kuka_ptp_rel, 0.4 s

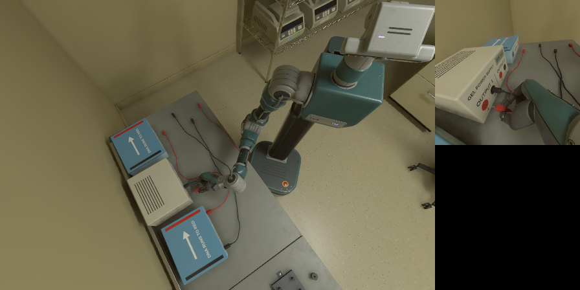R joints -1 12 2 102 -41 -92 141, 445 -408 45, 58 -42 -70, -63 -77 -7, 3, tips 16 33 124, 16 58 125, 7 45 65, -10 42 57, -21 41 52. Torso joints 769. Base. Camera 584 -217 1077, -35 -16 -92, -31 95 -5

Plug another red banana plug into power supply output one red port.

PTP_REL {A1 0.10, A2 0.01, A3 0.05, A4 -0.09, A5 0.03, A6 0.03, A7 -0.06}
GRIP(0.0)
